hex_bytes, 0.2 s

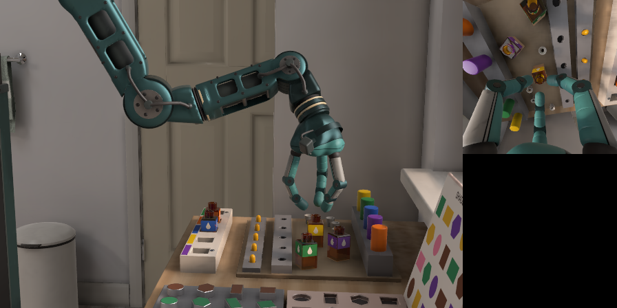R 155 330 1232, 0 100 0, -66 0 75, 29, tips 0 -23 152, 20 11 152, -20 12 153. Base. Camera 422, 0 19 98, 100 0 0

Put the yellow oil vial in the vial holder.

7F980C8C0800800800CD0800800800800800800800800800800800800
